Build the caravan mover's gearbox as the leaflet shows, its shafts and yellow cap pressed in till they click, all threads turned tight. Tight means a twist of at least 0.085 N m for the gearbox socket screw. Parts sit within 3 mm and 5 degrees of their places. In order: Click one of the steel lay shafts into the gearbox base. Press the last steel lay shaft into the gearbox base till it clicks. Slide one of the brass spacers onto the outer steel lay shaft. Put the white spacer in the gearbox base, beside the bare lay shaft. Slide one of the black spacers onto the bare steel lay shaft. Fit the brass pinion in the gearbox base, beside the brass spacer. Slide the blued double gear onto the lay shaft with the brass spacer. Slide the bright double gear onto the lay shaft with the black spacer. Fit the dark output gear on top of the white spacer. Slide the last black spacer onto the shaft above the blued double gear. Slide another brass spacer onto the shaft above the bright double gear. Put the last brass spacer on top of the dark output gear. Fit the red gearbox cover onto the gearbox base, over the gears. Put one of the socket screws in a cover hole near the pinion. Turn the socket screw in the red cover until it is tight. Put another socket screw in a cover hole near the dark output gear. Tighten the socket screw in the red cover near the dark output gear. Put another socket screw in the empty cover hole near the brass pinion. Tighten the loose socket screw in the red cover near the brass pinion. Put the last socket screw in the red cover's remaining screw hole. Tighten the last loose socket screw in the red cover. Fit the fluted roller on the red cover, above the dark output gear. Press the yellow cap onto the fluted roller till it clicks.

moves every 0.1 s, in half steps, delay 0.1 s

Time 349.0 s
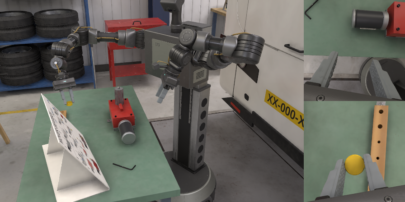C526 R390669595527585455415499448030e391601687 L505638540458591497493500600053e590574516

R601454517500488500500e502474514
R602454516501488497500
R600456516501490497500
R600456516501490497500
R600454516501488497500
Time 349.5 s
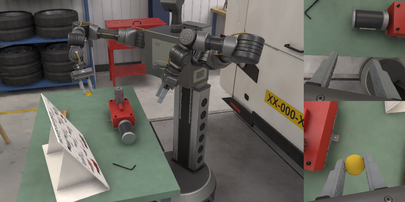C526 R416657599531585457420499440030e391595692 L505638540458591497493500600053e590574516

R600452516500488500500
R600454516500490500500
R597458515502490499500e509466476
R590466513501490497500e511466475
R562492511501492497500e505490478
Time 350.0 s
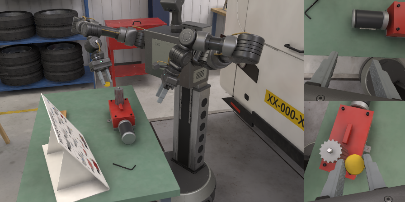C526 R442645603534585461426499433030e393587689 L505638540458591497493500600053e590574516

R536516506
R514520502
hold
hold
hold
